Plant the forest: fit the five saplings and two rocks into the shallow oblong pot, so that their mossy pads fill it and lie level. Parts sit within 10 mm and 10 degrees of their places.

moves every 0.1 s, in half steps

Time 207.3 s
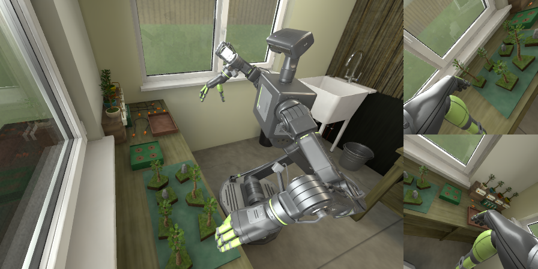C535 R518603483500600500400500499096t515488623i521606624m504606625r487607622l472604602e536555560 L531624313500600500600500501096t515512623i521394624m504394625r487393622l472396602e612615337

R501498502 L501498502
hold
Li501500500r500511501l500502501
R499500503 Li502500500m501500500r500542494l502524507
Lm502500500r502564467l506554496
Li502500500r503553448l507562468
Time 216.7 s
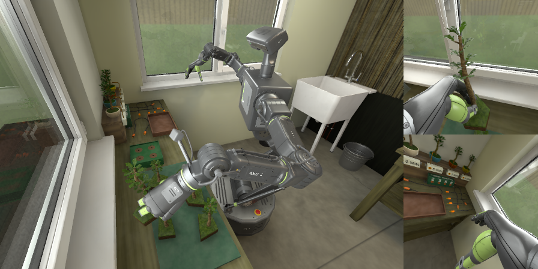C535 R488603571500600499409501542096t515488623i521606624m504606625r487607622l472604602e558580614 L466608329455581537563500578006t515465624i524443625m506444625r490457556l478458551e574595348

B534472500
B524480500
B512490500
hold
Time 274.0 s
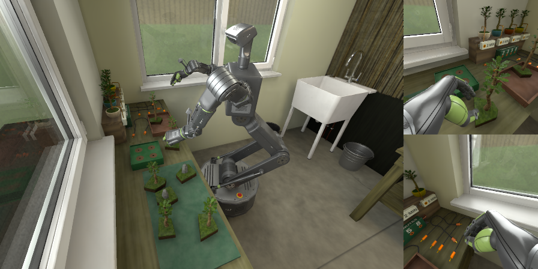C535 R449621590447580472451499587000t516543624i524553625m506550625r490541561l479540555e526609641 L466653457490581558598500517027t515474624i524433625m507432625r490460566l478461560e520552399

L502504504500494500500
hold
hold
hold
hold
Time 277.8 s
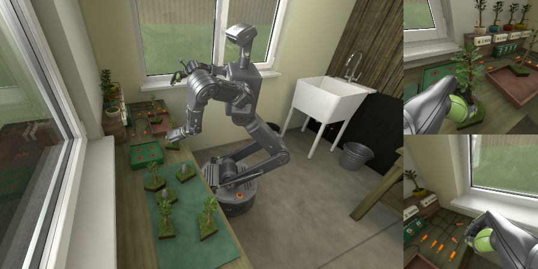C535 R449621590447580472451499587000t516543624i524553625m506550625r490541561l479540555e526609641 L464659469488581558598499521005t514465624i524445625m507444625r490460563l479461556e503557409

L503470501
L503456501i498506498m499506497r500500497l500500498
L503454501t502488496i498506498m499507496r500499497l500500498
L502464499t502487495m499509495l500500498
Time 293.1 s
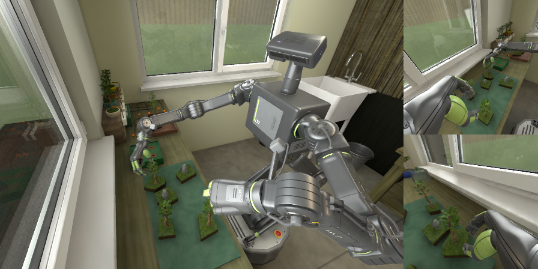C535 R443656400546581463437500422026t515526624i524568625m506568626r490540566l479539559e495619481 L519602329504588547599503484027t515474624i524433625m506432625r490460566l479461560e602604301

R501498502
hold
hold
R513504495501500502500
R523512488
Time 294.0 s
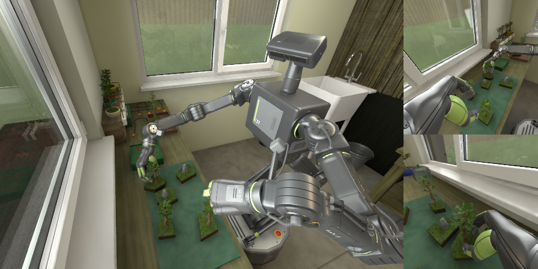C535 R450661394545582463437499422026t515526624i524568625m506568626r490540566l479539559e497624483 L519602329504588547599503484027t515474624i524433625m506432625r490460566l479461560e602604301

R512506493
R504500500
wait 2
Rt500505500i500496500m500494500
hold
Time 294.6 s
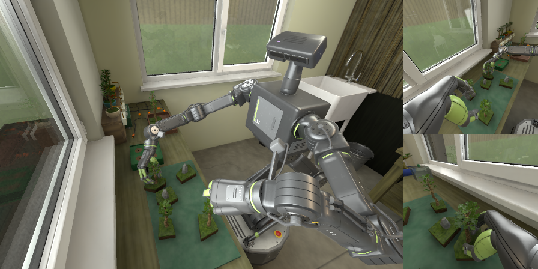C535 R451662393545581463437499422025t515527624i524567625m506567626r490540566l479539559e498625483 L519602329504588547599503484027t515474624i524433625m506432625r490460566l479461560e602604301

Rt500505500i500496500m500494500
Rt500504500i500496500m500494499
Rt500504500i500496500m500494500
Rt500504500i500496500m500494500
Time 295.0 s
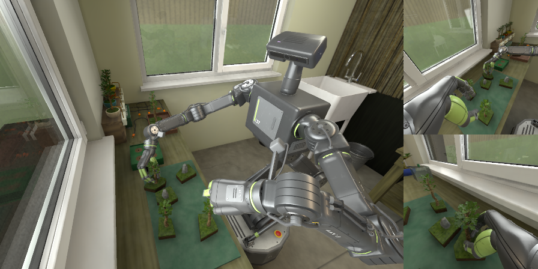C535 R451662393545581463437499422012t515533624i524561625m506558625r490540566l479539559e498625483 L519602329504588547599503484027t515474624i524433625m506432625r490460566l479461560e602604301

Rt500504500i500495500m500495500
Rt500499500i500495500m500500499
Ri500495500
Ri500495500
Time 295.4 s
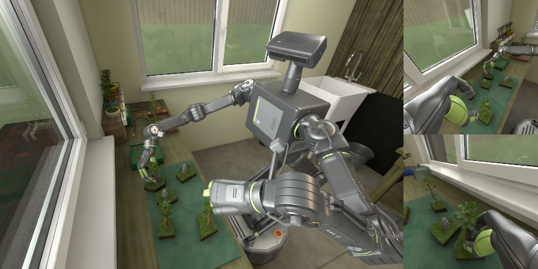C535 R451661393545581463437499422009t515532625i524556625m507557625r490540566l479539559e498625483 L519602329504588547599503484027t515474624i524433625m506432625r490460566l479461560e602604301

Ri500495500
Rt500506499i499498499m500499500
Rt501512497i499497498m499496499r500501498l500500498
Rt502517495i498495497m499494498r500500497
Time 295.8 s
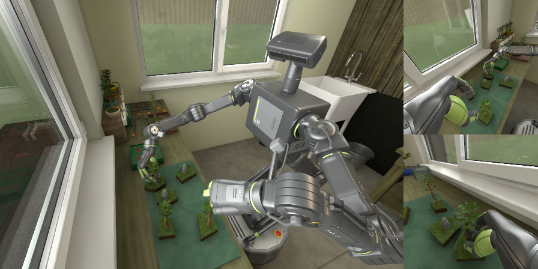C535 R451662393545581463437499422006t515534624i524554625m506556625r490540566l479539559e498625483 L519602329504588547599503484027t515474624i524433625m506432625r490460566l479461560e602604301

R501496502m499494497l501500497
R501488502i498493498m500493497r500500497
R501476502r500500497l501501498
R501460502l500500498e490480507
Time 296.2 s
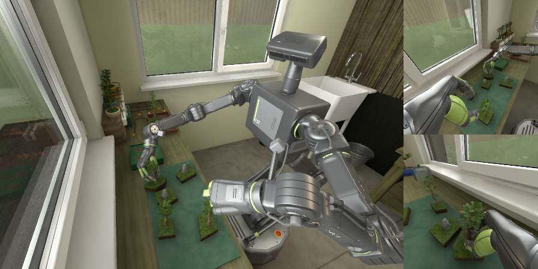C535 R451660393545582463437499422005t515535624i523554625m506557625r490540562l479539556e497624483 L519602329504588547599503484027t515474624i524433625m506432625r490460566l479461560e602604301

R501452502i499493497m499492497r500500497l500500498
R501456502500500500500l500500498
R502468504
Rr500501497l500501498
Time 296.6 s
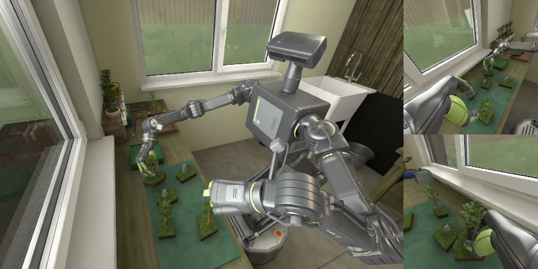C535 R451651393545582463437499422005t514535624i523554625m506556625r490540559l479540553e496620485 L519602329504588547599503484027t515474624i524433625m506432625r490460566l479461560e602604301

hold
R501496502
hold
R501496502i499494498r500501499l500501499
hold
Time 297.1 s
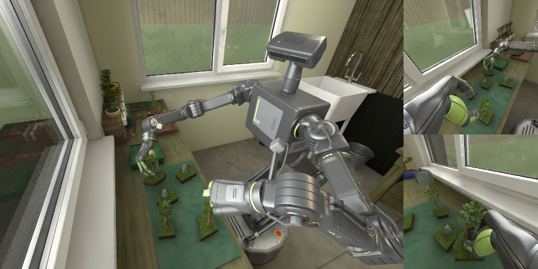C535 R451651393545582463437499422005t514535624i523554625m506556625r490541557l478541552e496620485 L519602329504588547599503484027t515474624i524433625m506432625r490460566l479461560e602604301

R500494504500504500500
R498488505500508500500m500493496r499502499
R496482514501516502500
R493476524502526504500
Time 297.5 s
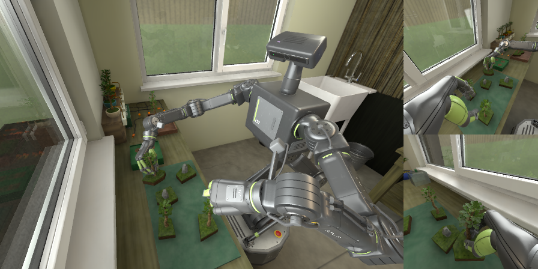C535 R450649394542582461432499427005t515535624i524554625m506556625r490543556l478542551e496620488 L519602329504588547599503484027t515474624i524433625m506432625r490460566l479461560e602604301

R488474541502532504500
R486472555501534502500
R487474566501536502500
R488476572502538504500
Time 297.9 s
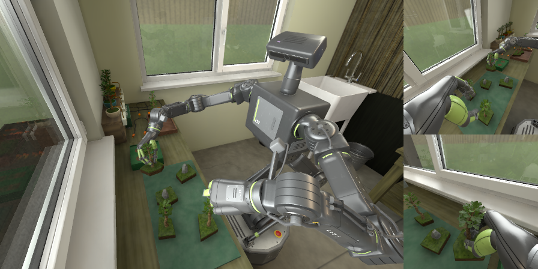C535 R447644404529583453416498446005t515535624i524554625m506556625r490543556l478542551e497618501 L519602329504588547599503484027t515474624i524433625m506432625r490460566l479461560e602604301

R490478580504538503500
R493480585503538501500
R498484590503536501500e527482572
R501486592503536501500e531478572
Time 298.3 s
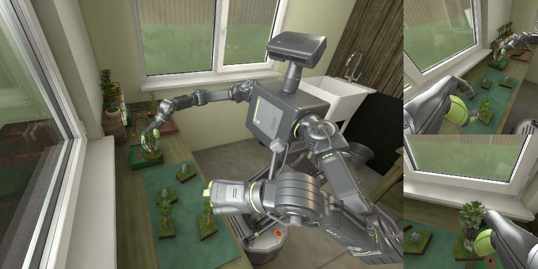C535 R445640422512585448404497472005t515535624i524554625m506556625r490543556l478542551e503615517 L519602329504588547599503484027t515474624i524433625m506432625r490460566l479461560e602604301

R506488592503538501500
R508486596503538501500
R512488600504536500500
R515490601504536500500
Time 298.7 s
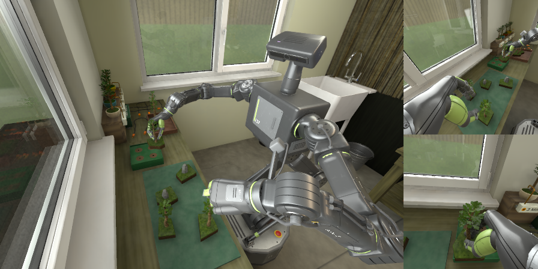C535 R446638443497586449400497500005t515535624i524554625m506556625r490543556l478542551e512611532 L519602329504588547599503484027t515474624i524433625m506432625r490460566l479461560e602604301

R515492601504538500500
R517494600504538500500
R518494602504536498500
R520496601504536498500
